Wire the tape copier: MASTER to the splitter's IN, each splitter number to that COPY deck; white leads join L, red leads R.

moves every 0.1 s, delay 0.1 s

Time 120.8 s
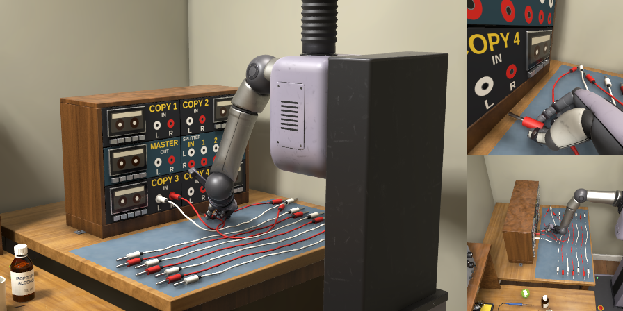C511 R479631711452573549571500571004t514527605i513551606m505536563r491534555e512533664

Rt501517493i503483492m500500497r500500497
Rt501520492i503482492
R501494499m500500497r500500498
R501483499t500519493m500500497r500500498
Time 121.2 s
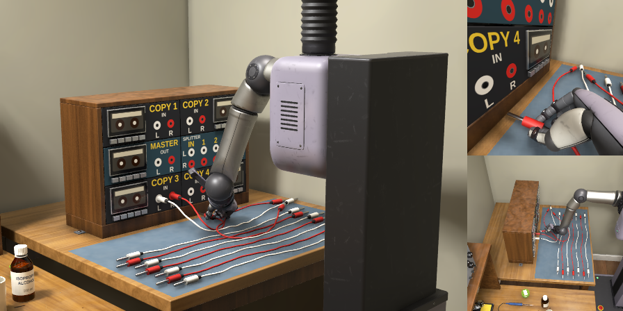C511 R479631711452573548571500571002t514528604i514549605m505536560r491534553e512534664

R505468496t501516494i502485494r500500498
R511452492499500501500t501511497i501490497m500500497r500500498
R523446489495501505500t501509497i500492497r500501498
R537448489489502512500t501510497i500490496m500500497r500501498
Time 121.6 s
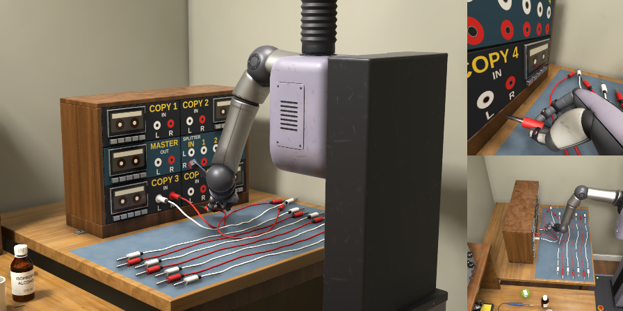C511 R480624710452573548571500571002t513528604i515549606m505536557r491534550e513526664

R534464495486503514500t502512497i501488496r500501498
R515487505488502512500t502514496i502487495m500501498r500501498
R493505513t502512496i502489496
R480514517t501509497i501491497m500501499r500501499
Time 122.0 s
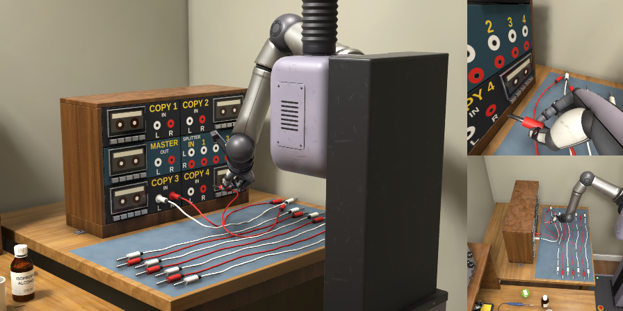C511 R489611708444572541571517568002t513528605i513549606m506537554r491535548e527510668

R480513514
R488508508
Rt502509497
hold
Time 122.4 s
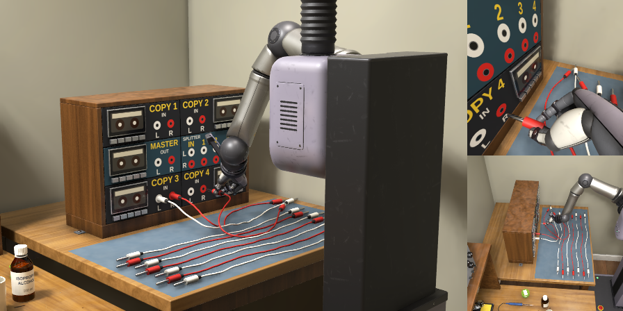C511 R484615713442572539571521568003t513528605i513549606m506538553r491536547e525515669

hold
hold
R497499503500501499500
R494499507499502499500
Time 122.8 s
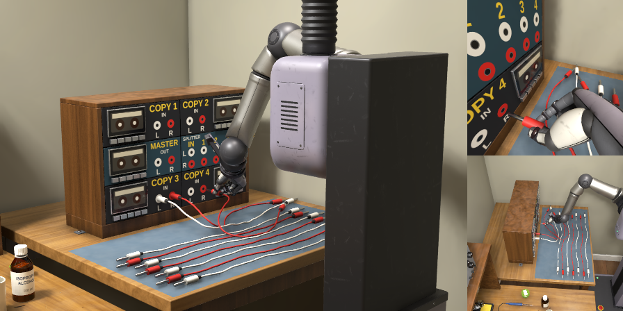C511 R483615713442572539571521568003t514528604i513549606m506538553r491536547e524515669

R490498511
R487498513
R486499514
R487499513
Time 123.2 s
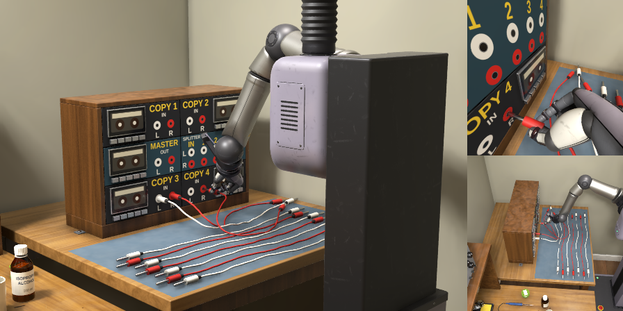C511 R481615717443572539572521566003t514528604i513549605m506538553r491536547e523516668

R491500509
R493499505t502511497i502489497
Rt503513496i502488495
Rt504515496i503486495
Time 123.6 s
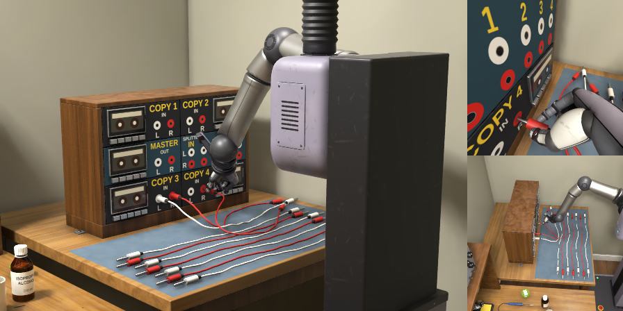C511 R479615719443573539572521566003t512528604i513549606m506538553r491536547e522518668

Rt504516495i503484494
Rt505518494i503483493
Rt504519493i502482492
R497500502
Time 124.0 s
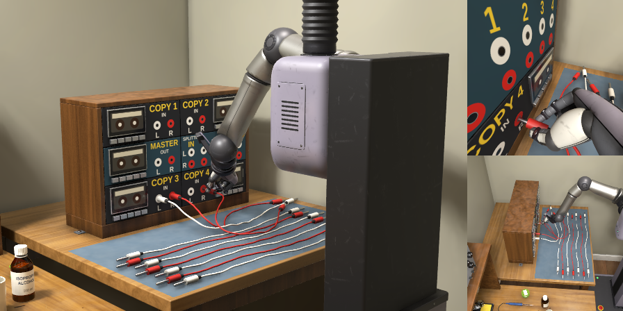C511 R478615720443573539572521566002t513528604i515549606m506538553r491536547e522518668

R495499504i499482492
R494499504
Rt505519493i496482492
Rt508519493i496483492
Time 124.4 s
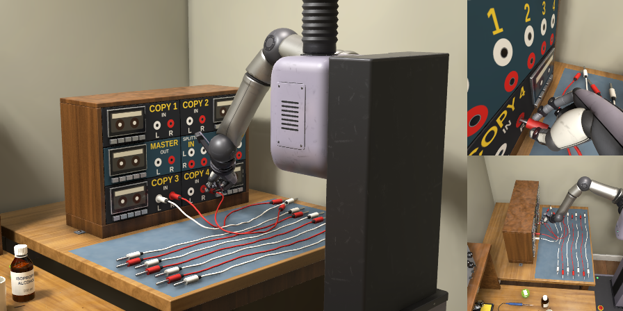C511 R478615720443572539572521566001t511528604i521546605m506538553r491536547e522518668

Rt510520492
Ri499485493
Rt502512495i501492497
Rt500509497i501494498
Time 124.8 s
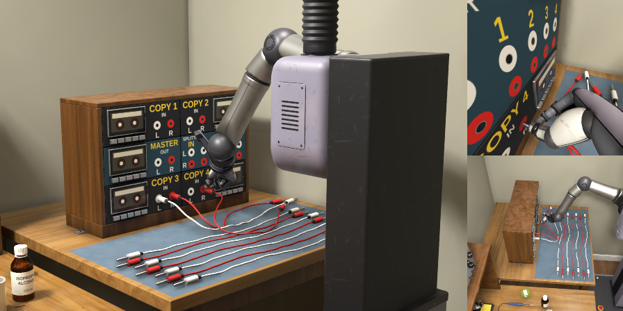C511 R477614721443572540572520566000t518532603i514544604m506538553r491536547e522518668

Rt500503499i501498499
Rt500499500i500501500
Rt500497500i500502500
Rt499496500i499503500
Rt499495501i499503500
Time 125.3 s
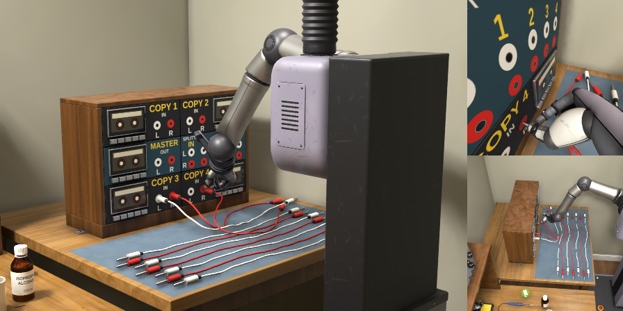C511 R477615721443572540572520566000t519531603i514547605m506538553r491536547e522518668

Rt496489501i499510500m500498503r500499504
Rt494488501i499512500m500498504r500498505
Rt494492500i499509500m500500505r500498506
Rt497498500i500503500m500500505r500499504
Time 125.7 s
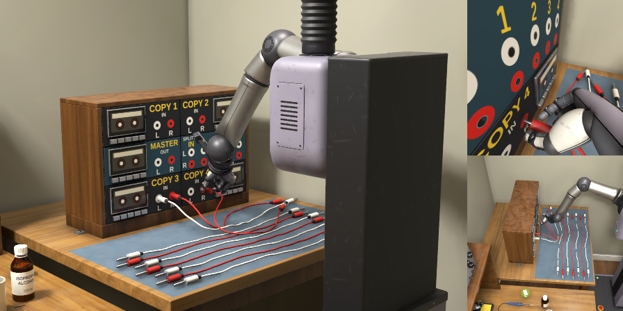C511 R476616721443572539572521566015t515519604i513558605m506536556r491535551e521519668

Rt499501500i500499501m500501505r500499503
Rr500500502
Rt500501500m500500502
hold
hold
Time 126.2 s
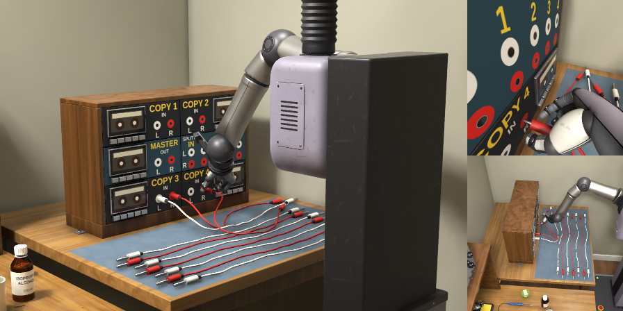C511 R477616721443572539572521566016t513519604i513559606m506536562r491534555e521519668

R505499494t500504500i500496500
R510499488
R513499484t500501500i500497499
R513499484t500506499i501492498
R510499488t500502500i500499500
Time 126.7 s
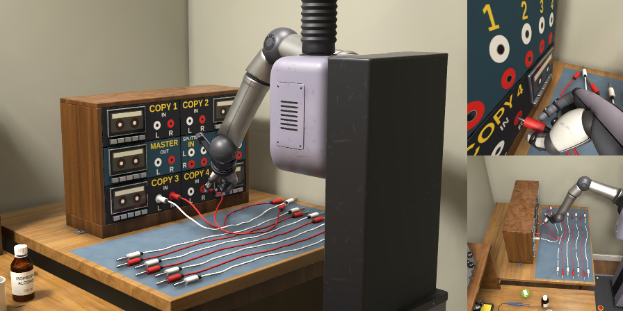C511 R479616719443572539572521566011t513522604i513555605m506536562r491534555e522518668

Rt500504499i500496499
Rt500510497i501490497m500500498r500500498
Rt500499501i500503501m499500500r500500501
Rr500500501
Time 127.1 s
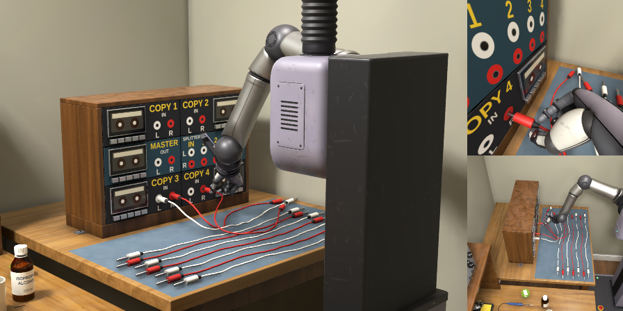C511 R481616716443572539572521566002t513528603i514548604m506536562r491534555e523516669

Rt500494502i499508502m500500501
Rt500504500i500496500
R499499498t499506500
Rt500506500i501494500
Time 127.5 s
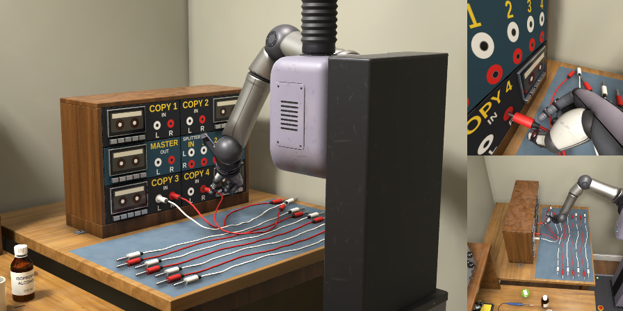C511 R481616716443572539572521566007t513525605i513553606m505536562r491534556e523516669

Rt500505500i501495500
Rt500505500i500495500
Rt500504498i500495498
Rt501511496i502489495m500500498r500500498
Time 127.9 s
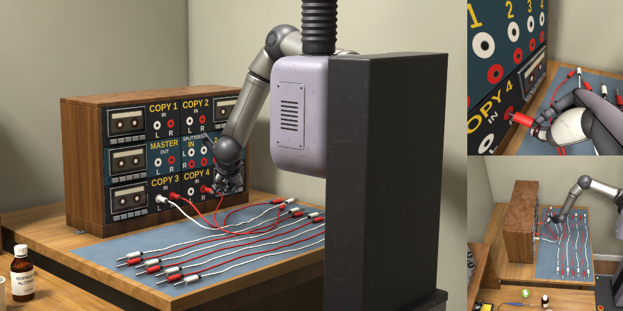C511 R481616716443572539572521566000t513531605i513548606m505536562r491534556e523516668

Rt502520492i504480491m500500497
Rt502521492i504479492r500500497
Rm500500497
Ri504479491r500500498
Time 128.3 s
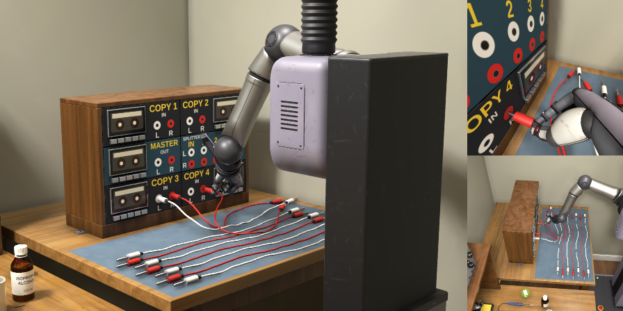C511 R481616716443572539572521566000t513532605i513546606m505536559r491534553e523516668

Rm500500497r500500498
R497499501r500500498
R493499506
R489499510m500500498r500501498
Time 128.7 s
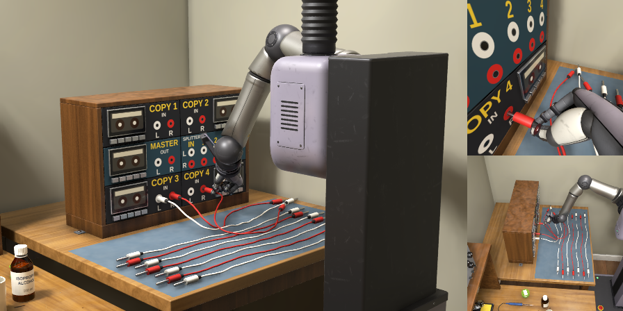C511 R481616716443572539572521566000t512532605i513546606m505536556r491534551e523516668

R485499513
R485499513
R486499511t505521492m500501498r500501498
hold
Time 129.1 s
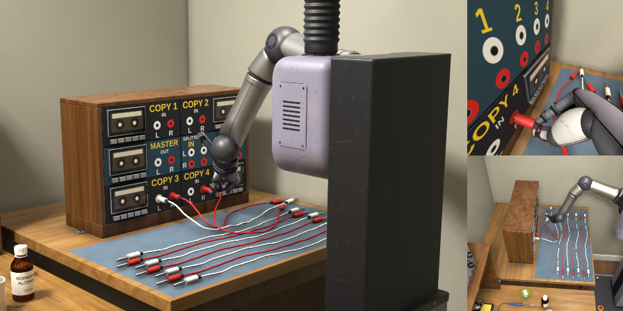C511 R479615719444573539572521566000t510532605i513546606m506537554r491535549e522518668

hold
hold
R496500501
R498500499t504513495i503486494m500500502r500500501
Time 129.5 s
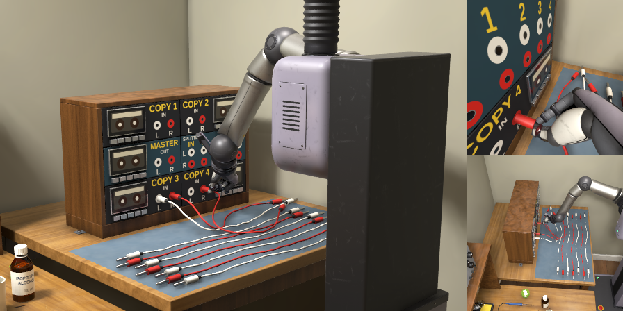C511 R479615719444573539572521566000t510532605i513546606m505538553r491536547e522518668

R499500498t503499498i500500498m500500504r500498505
R501499497t502489500i499510499m500500507r500498507
R506492493t501488500i498512499r500499505
R512485487500498500500i499511500m500500503r500500504
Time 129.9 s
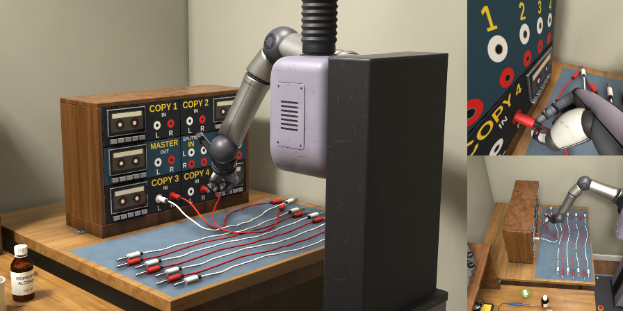C511 R479615718443572539572521566005t512527604i513552605m506537558r491534553e522517668

R512479473501492500500t500496500i499504500m500500502
R506479460503484500500
R493487449504475500500i500499500
R480495442505468500500m500500501
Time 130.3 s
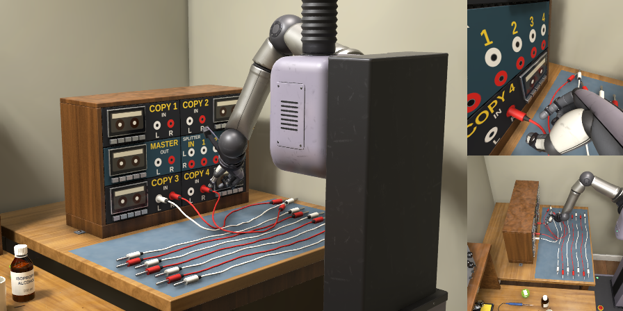C511 R482610710440572535565519573015t512520604i512559605m506537561r491534556e525511668

R471502440505463500500
R467504438505461501500
R466505438505461501500m500499501
R466505438506461501500
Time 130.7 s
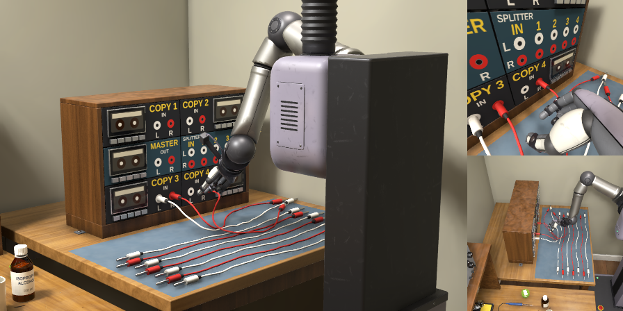C511 R473610691430571513532515594015t512520604i513558605m506537562r491534556e524509666

R466505438506460500500
R466505438506460500500
R466506438505460500500
R465505438505461500500e480508488
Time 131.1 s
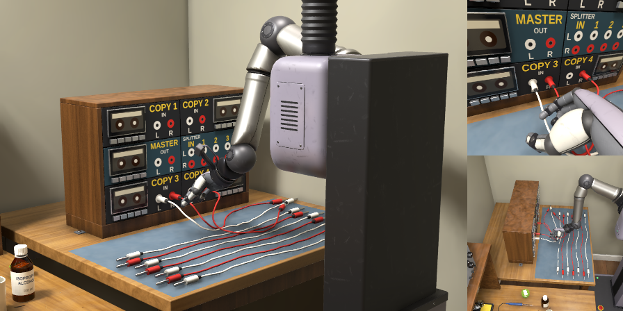C511 R462612671430571487489508599014t512520604i513558605m506536563r491534556e520511664

R464505439505461500500e479510487
R465506439506462500500e478510485
R466513443505465501500e478518487
R470522450504471501500e478526488
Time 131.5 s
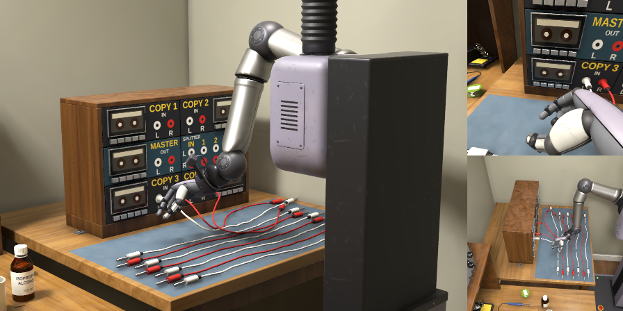C511 R451614651441572463449503586014t512520604i513558605m506536563r491534556e513514661

R477528464502481500500e481530491
R485528478501490500500
R492520489
hold
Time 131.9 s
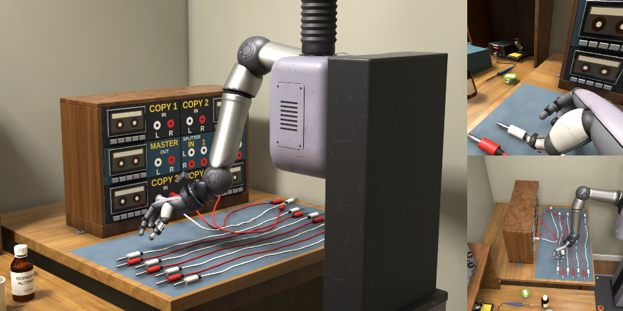C511 R444622639450573453432501574014t512520604i513558605m506536563r491534556e507522657

hold
hold
hold
R495504496
R491508492501500500500
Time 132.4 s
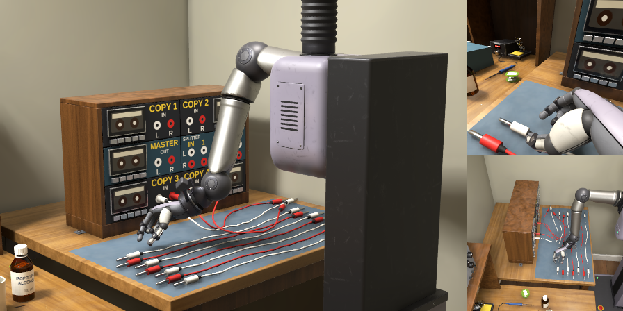C511 R443624639450573453432500573014t512520604i513558605m506536563r491534556e506525657

R488512489
R489515489
R491515491
R494514494
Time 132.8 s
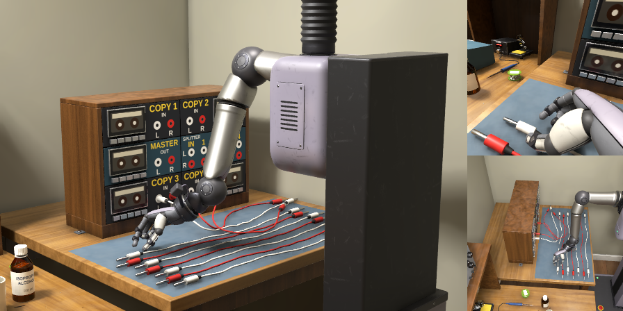C511 R440627636450573454432500573014t512520604i513558605m506536563r491534556e503529655

R496510496
hold
hold
hold
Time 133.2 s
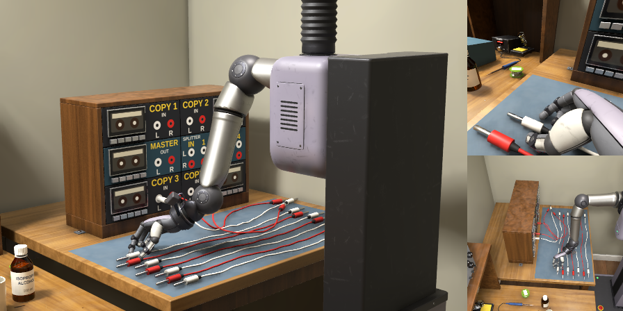C511 R438631635450573454432500573014t513520604i513558605m506536563r491534556e502533653

hold
Rt500505500i500496500
hold
R500500499t499505500i500496500
Rt499504500i500495500
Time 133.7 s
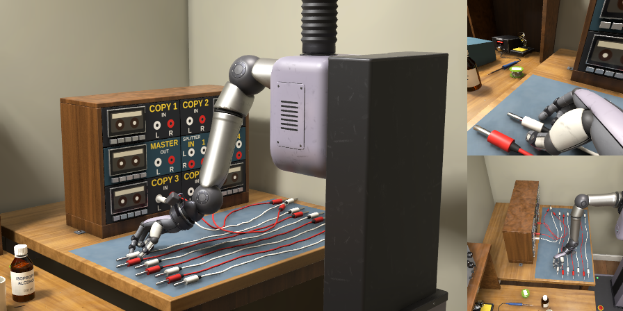C511 R438631635450573454432500573010t514523605i513556605m506536563r491534556e502533653

Rt499504500
Rt499505500i500495500
Rt499505500i501495500
Rt499502499i500498499
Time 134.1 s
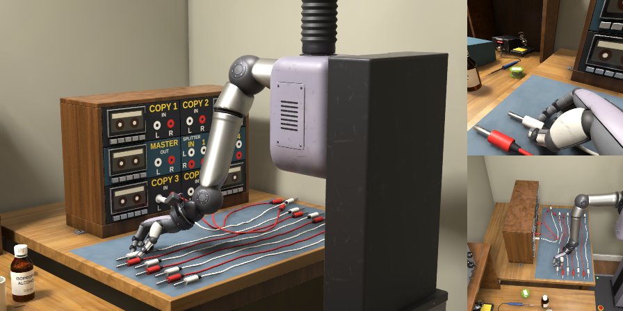C511 R438631635450573454432500573004t514527605i513552606m506536563r491534556e502533653

Rt500510497i502491497m500500499r500500499
Rt501518493i503483493m500500497r500500497
Rt501521491i503480491
Rt500514495i502487495m500500497r500500498
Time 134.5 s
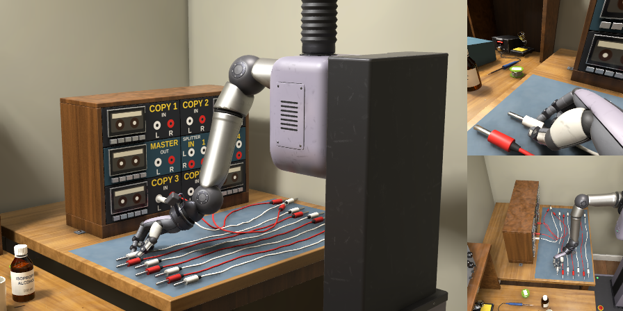C511 R438631635450573454432500573002t514529605i514550605m506536561r491534554e502533653

R500493500t500509497i499490496m500500497r500500498
R501483500t501510497i497489496r500500498
R505468504501503501500t502509497i499490496m500500497r500500498
R511456510501509501500r500500498
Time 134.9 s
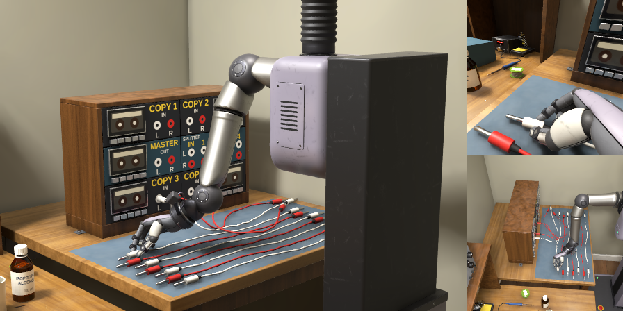C511 R438630635450573454432500573002t513529604i514550605m506536558r491534551e502531653

R516454515503517500500m500500497r500501498
R519461518504527500500r500501498
R521473520505534500500t502512496i502488496r500501498
R521482522506539500500t502515495i502486495m500501499r500501498
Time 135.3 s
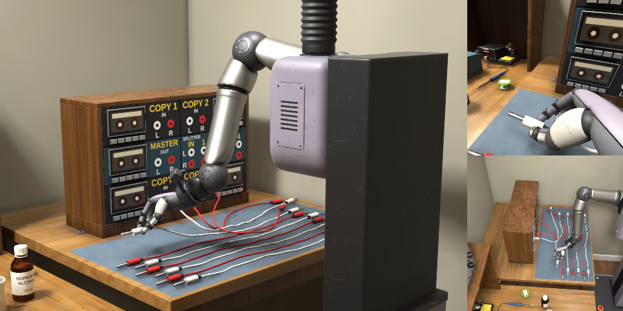C511 R442616639444574463444498583002t514529604i513550605m506536554r491535549e504518652

R523487526506540500500t502517494i503484494e497496493
R527490531507541499500t502519492i503482492m500501499e500502501
R532492538506541499500t503521491i504480491
R537493546506541499500i504479490
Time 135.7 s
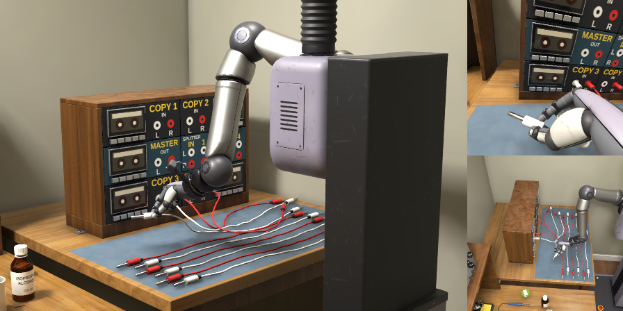C511 R449611648434575495483492598002t514529604i513550605m506537553r491536547e503514649

R541493553506540500500t502521491
R544494559506538500500e509501512
R547495563506537500500e511499513
R548495566506536500500
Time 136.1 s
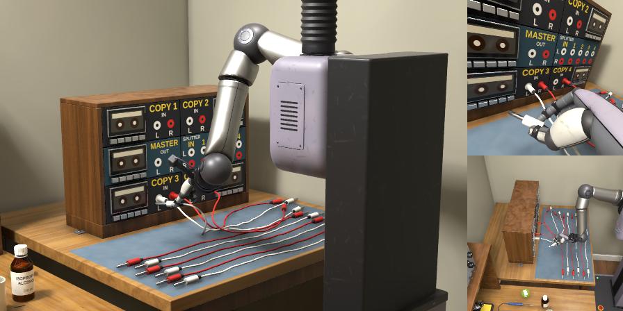C511 R461609665440575528526486595001t515530604i514550605m506538553r491536547e505515653

R545497567505534500500t501518493i503482492
R540500566505532500500t501516494i502484493
R526506560504525500500t500509497i500490496m500500499
R509512551503517499500
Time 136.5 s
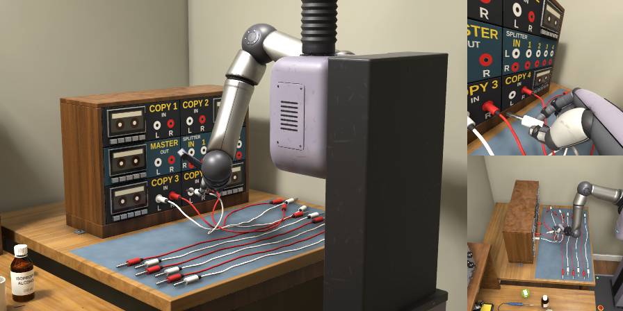C511 R476608687455572552560481578002t514530604i515550605m506538553r491536547e510516658

R494516541
R487517532i501490497
R487513522t501511497i502489497
Rt501513495i502487495m500500501
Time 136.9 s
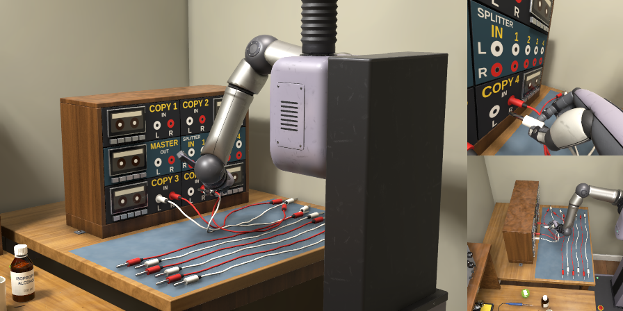C511 R478613703464571560571479568002t514529604i513550605m506538552r491536547e511523662

R496503504500500501500t501511496i502489496
Rt500509497i501490497
hold
Ri502490497
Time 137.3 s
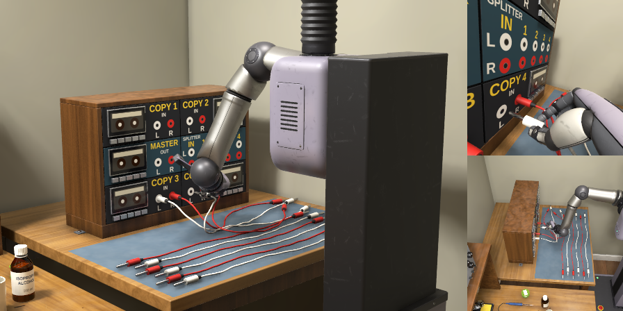C511 R476615706464571560571479567002t515529604i513550605m506538553r491536547e511526662

hold
R499499499
R496499502501498500500
R493500506501496501500
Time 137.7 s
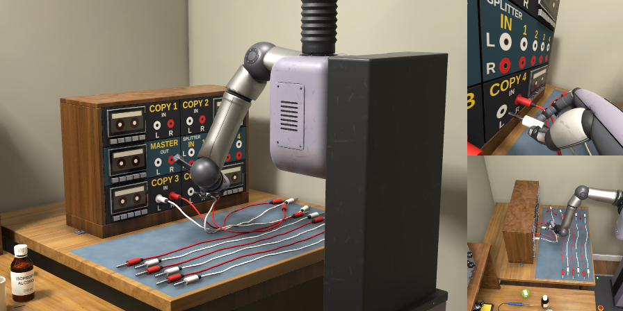C511 R475615706464571560571479567002t515529604i514550605m506538553r491536547e511526662

R490500510501495501500
R488500512
R487500513
R488500512
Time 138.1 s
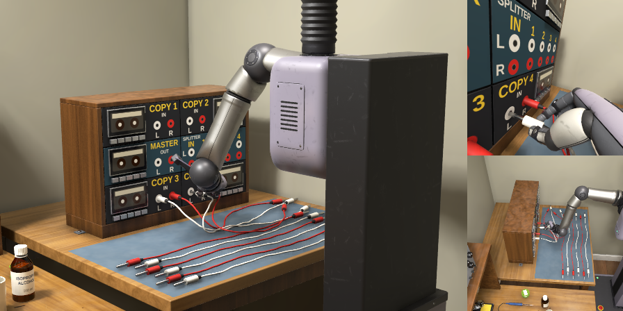C511 R473615709461570559568479570002t515529604i514550605m506538553r491536547e511527662

R491499508
Rt501510497i501488496
Rt502513496i502486495
R497500501501500500500t502515495i503484494
